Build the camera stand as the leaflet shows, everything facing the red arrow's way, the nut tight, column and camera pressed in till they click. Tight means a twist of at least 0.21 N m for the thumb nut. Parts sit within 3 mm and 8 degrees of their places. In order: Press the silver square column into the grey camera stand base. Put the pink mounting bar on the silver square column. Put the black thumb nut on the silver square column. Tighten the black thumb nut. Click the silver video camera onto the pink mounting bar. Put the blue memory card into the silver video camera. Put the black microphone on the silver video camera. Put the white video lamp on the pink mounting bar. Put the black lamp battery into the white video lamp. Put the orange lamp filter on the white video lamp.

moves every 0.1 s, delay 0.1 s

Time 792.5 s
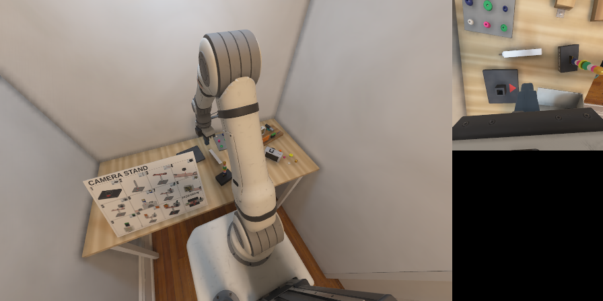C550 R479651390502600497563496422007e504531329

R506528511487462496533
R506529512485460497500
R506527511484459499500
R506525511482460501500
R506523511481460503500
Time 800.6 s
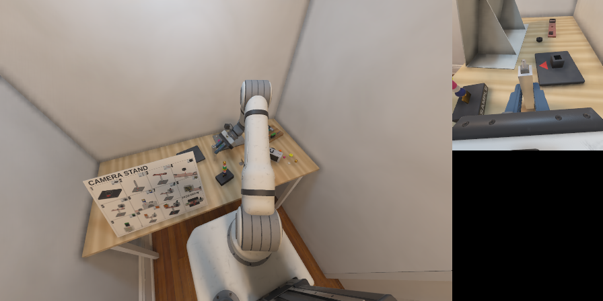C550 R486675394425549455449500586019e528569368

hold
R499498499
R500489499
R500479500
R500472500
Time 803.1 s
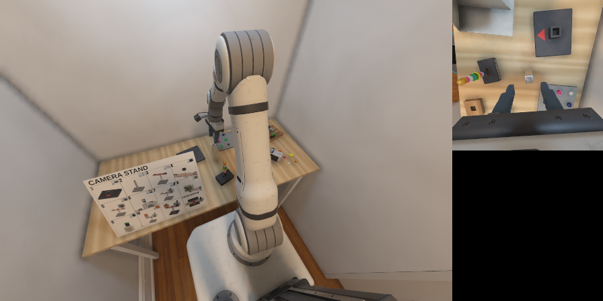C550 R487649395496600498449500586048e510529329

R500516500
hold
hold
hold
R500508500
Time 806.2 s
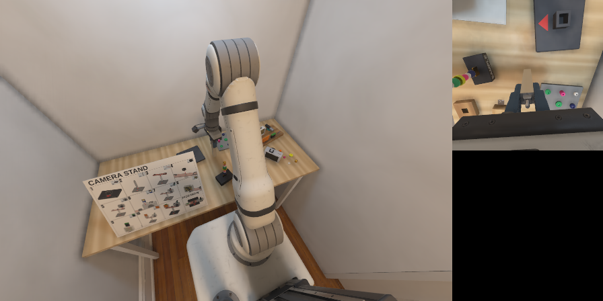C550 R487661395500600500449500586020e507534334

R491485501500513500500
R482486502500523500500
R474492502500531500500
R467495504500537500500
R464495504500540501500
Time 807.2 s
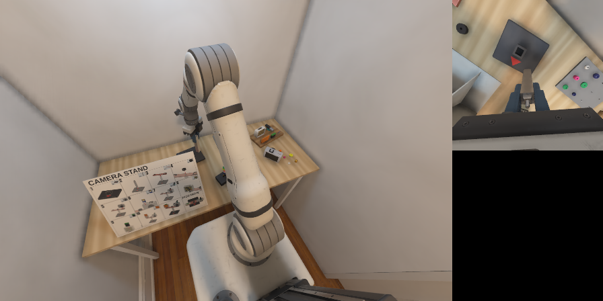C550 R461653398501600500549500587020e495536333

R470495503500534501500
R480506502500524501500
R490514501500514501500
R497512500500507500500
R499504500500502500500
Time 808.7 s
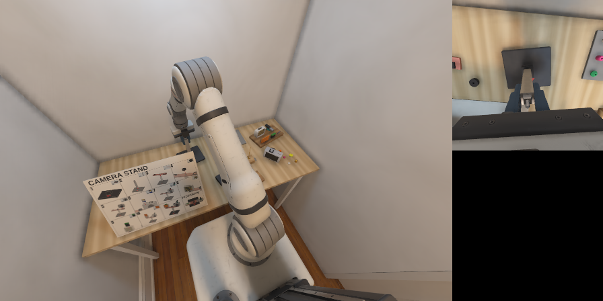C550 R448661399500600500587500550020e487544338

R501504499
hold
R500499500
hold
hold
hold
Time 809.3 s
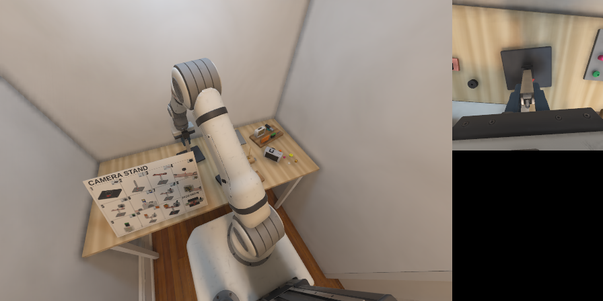C550 R448663399500600500587500550020e487544339

R500505500
R500510500
R500511500
R501508500
R501506500
R500507500
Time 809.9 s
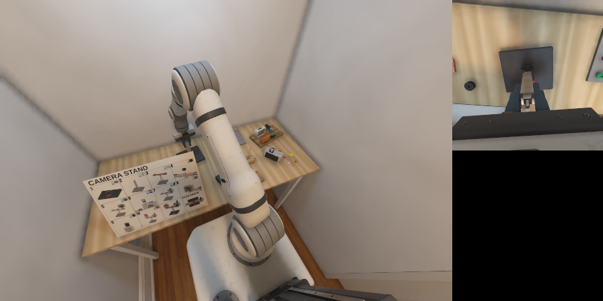C550 R448667400500600500587500550020e485546340

R500510500
R500512500
R501512500
R501514500
hold
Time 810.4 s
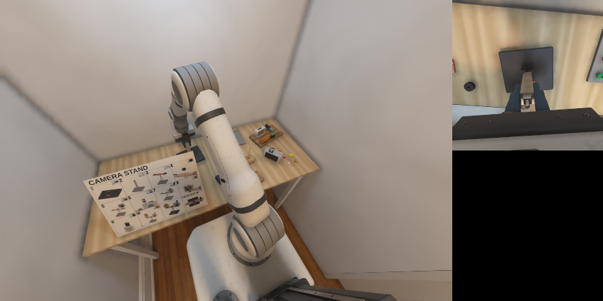C550 R447667400500600501587500550020e485547341

R501513500
R501509500
R501505500
R501501499
R501498499
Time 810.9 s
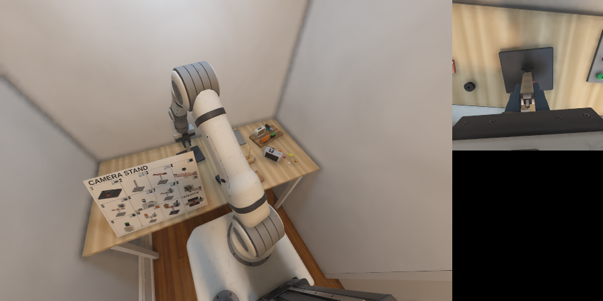C550 R448667400500600501587500550020e485546340

R501496500
hold
hold
R501498500499500500528
R501499500
R501500500
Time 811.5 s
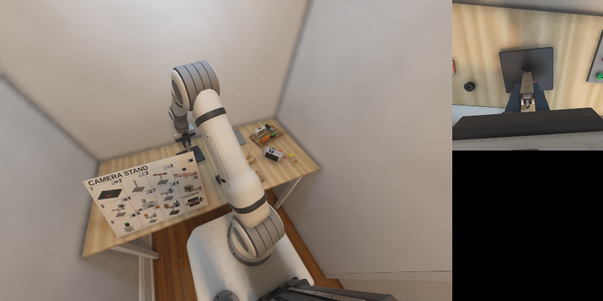C550 R448667400500600501587500550020e486546340

R500498500
R500486499
R500471499
R500462499
R500464500
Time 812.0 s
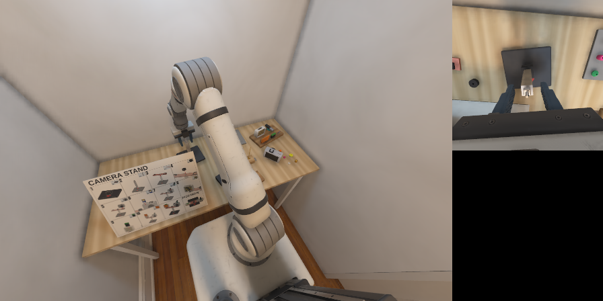C550 R448657400500600500587500550048e488542337

R500477500
hold
hold
hold
R493491498501495500516
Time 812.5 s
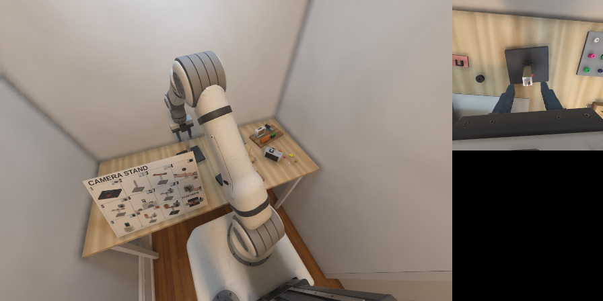C550 R448652399500600500587500550048e489540334

R484483495501490500500
R469484491500484500500
R456493487499480499500
R447504484500476499500
R444512481500474500500
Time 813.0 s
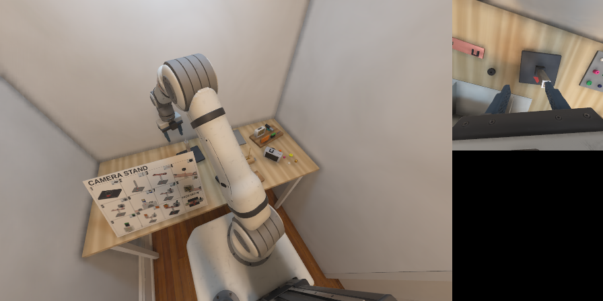C550 R433646395500600500572499570064e484540332

R446520480500474501500
R447525481500475501500
R448528480500476500500
R449528480500476500500
R449528480500476501500
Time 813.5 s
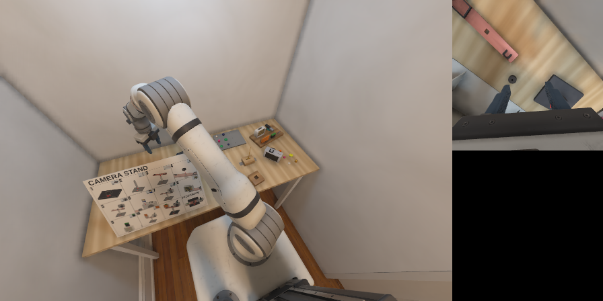C550 R403660384501600500529500596064e464555331

R449528480500475501500
R448527480500475500500
R448527480500476500500
R453528482500478501500
R460529485500480501500
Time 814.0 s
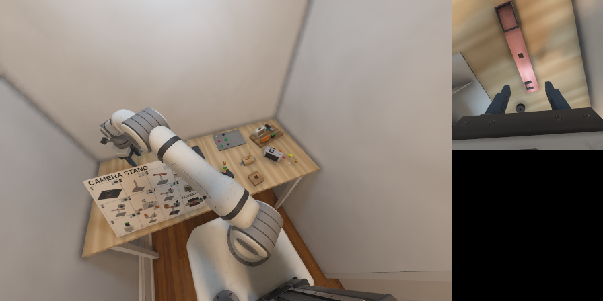C550 R376674374501600500486500599064e447576328

R474528490500486501500
R486525495500491501500
R495515499
hold
hold
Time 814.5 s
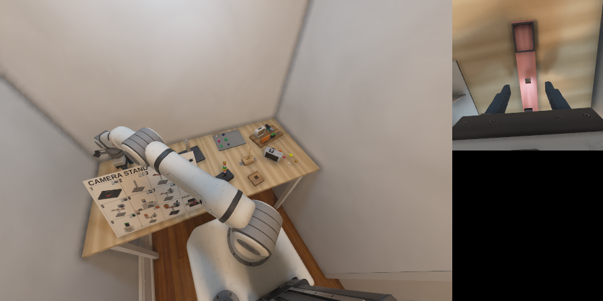C550 R369684372500600500471500596064e442588328

hold
hold
R500511500
R500523500
R500528500
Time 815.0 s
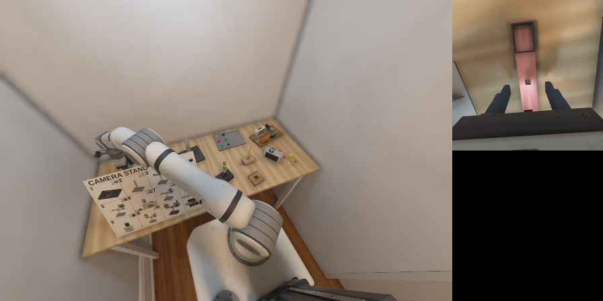C550 R369689372500600500471500596064e441591328

R500523500
R500513500
hold
R500500500
hold
R500500500500500500460
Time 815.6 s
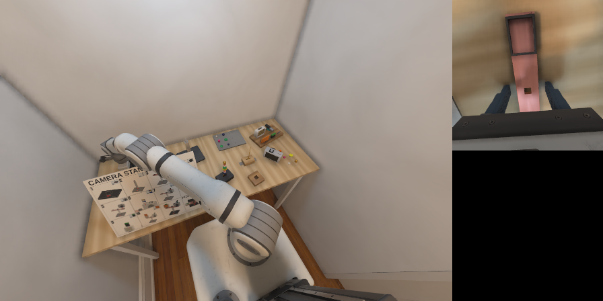C550 R368695372500600500471500596064e440595329

R500500500500500500460
R500500500500500500460
R500500499500500500460
R500500499500500500460
R500500500500500500460
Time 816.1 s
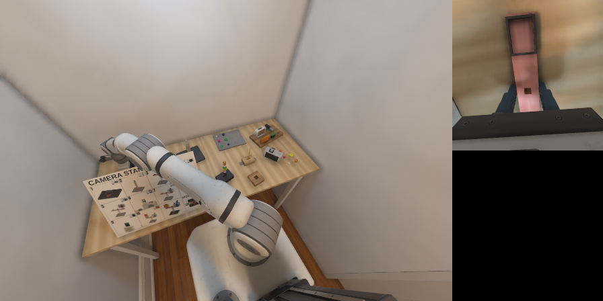C550 R368695372500600500471500596040e440595329

R500498500
R500493500
R500486500
R501481500
R500480500
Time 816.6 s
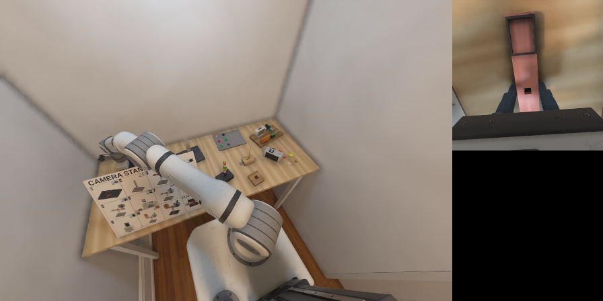C550 R369691372500600500471500596040e441592328

R500486500
hold
hold
hold
R505490501500507500500
R511482503500515500500
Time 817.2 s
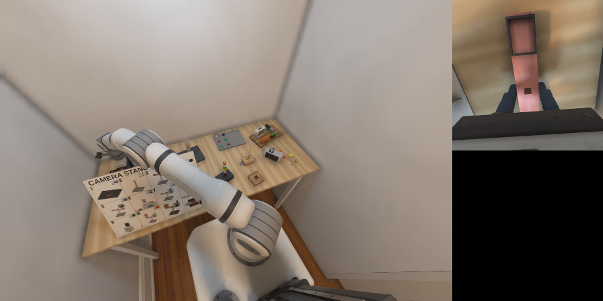C550 R369687372500600500471500596040e441590328

R522478507500525500500
R531481510500532500500
R538482513500538500500
R542482514500541500500
R543482514500542500500
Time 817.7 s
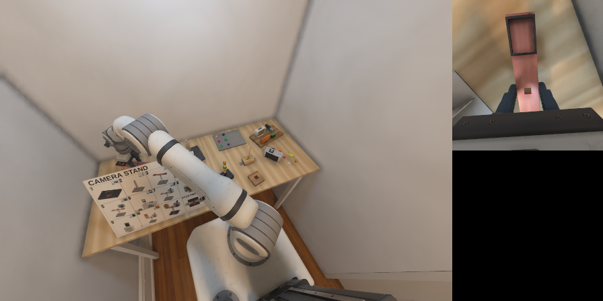C550 R381679376499600500518500598040e449575330

R542481514499543500500
R541481514499543500500
R541480516499542500500
R541480517500542499500
R540480518500543499500
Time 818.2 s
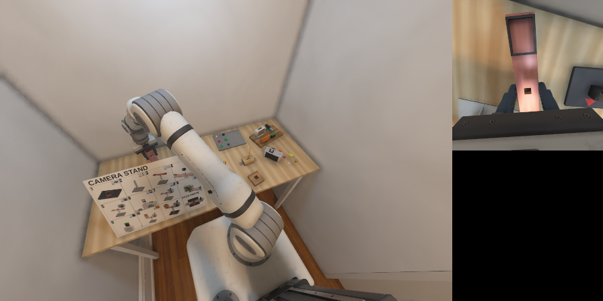C550 R405668384499600500586501551040e465556333

R539480518500543500500
R538479520499542501500
R538477522499542501500
R537476524500542500500
R537475525500542500500
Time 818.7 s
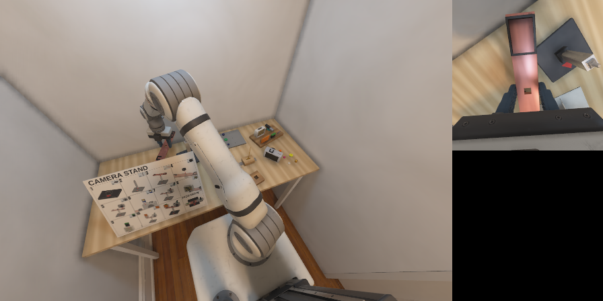C550 R425657395499600500597501476040e478547335

R537475525500542500500
R534479524500540500500
R529486522500535500500
R520499516500527500500
R511510509500518500500
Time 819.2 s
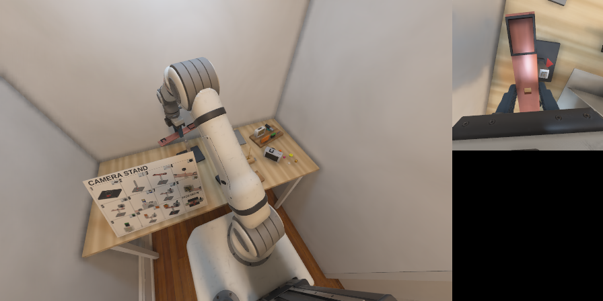C550 R442648407499600501559502419040e487544338

R504510503500509500500
hold
hold
hold
R503500495
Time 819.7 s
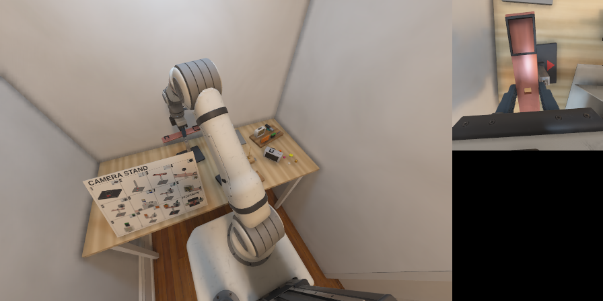C550 R444651408499600501549501413040e487545339

R506501489
R508500486500500501500
R507500486
R507500487
R507501488
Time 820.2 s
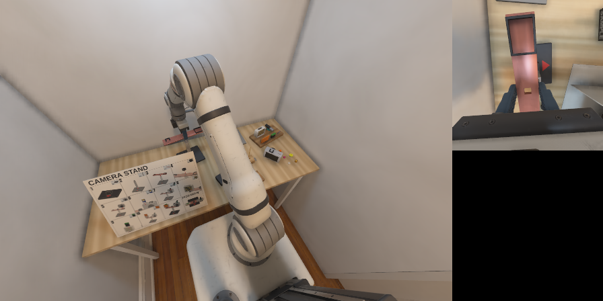C550 R447652403498600501549502413040e489541335

R505502492
R502503497
R500505500
R500507500
R500507500
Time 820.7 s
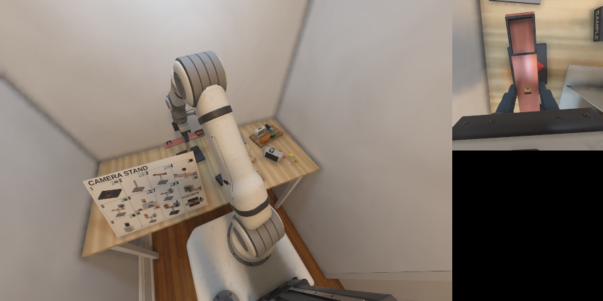C550 R448654400499600501549502413040e489540335

R500507500
R500506500
R501505499
R501505499500500501500
R500505500
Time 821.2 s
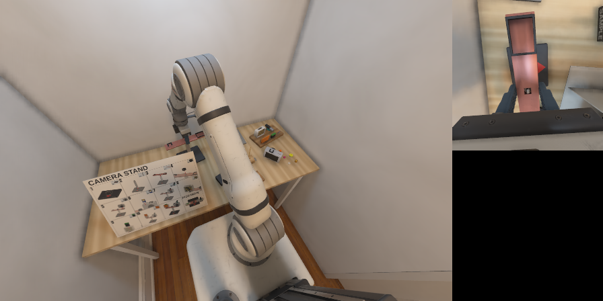C550 R448657400499600501549502413040e489542336

hold
R500501500
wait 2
R500501500500500500524
R500499500
R500493500
R500485500
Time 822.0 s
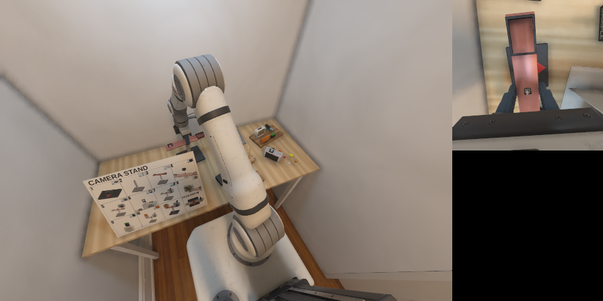C550 R448658400498600501549502413045e489542336

R500480500
R500481500
R500487500
hold
hold
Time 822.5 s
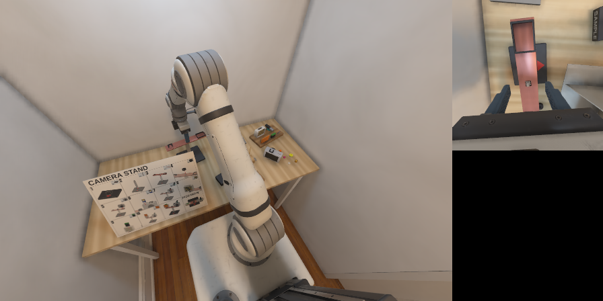C550 R448650400498600501549502413064e490539334

hold
R495493496500498500488
R489486491500496500500
R477485482500494500500
R467491475500492499500
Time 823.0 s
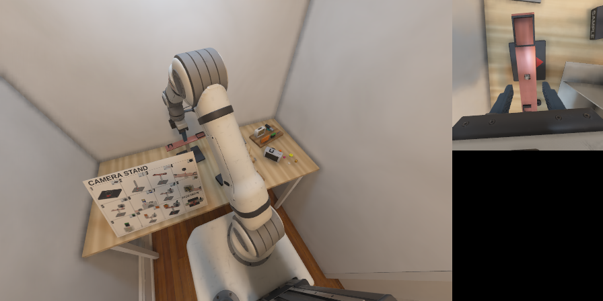C550 R443646396498600501554502416052e489537331

R460497469500490499500
R457502467500489500500
R458509466500488500500
R460517467500488499500
R467530471499490499500
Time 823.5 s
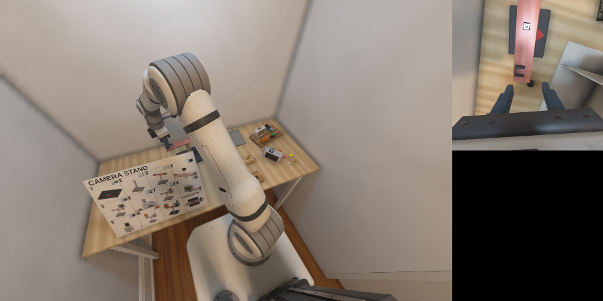C550 R422649380499600501569501428052e478539324

R475541476499491500500
R482549482499492500500
R487552486500492500500
R491550490500493500500
R494545493500494500500
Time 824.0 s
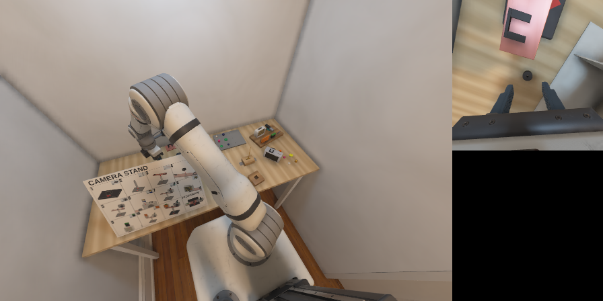C550 R413673371501600500579500439052e465551327

R497536496
R499527498500498501500
R500514499
hold
hold
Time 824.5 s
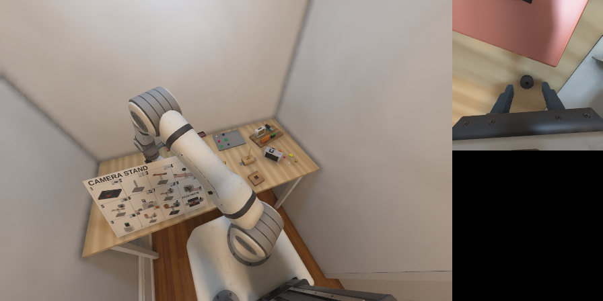C550 R412685369500600500582500442052e461557330

hold
R499509500
R499518500
R499522500
R499517501
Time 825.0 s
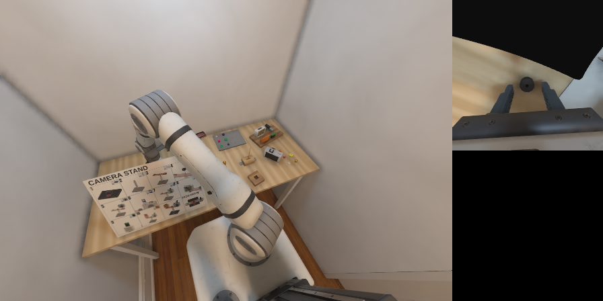C550 R412690369500600500581500442052e460560331

R500510500
hold
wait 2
R500500500500500500460
R500500500500500500460
R500500500500500500460
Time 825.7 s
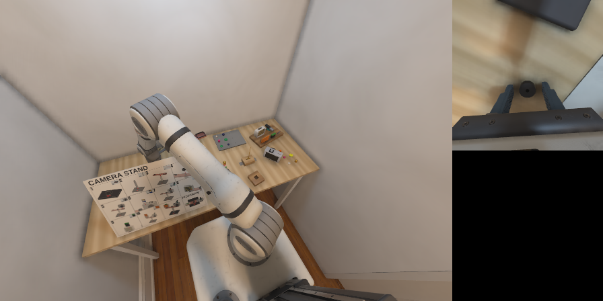C550 R411694370500600500581500442050e458563332

R500499500500500500460
R500499500500500500460
hold
hold
hold
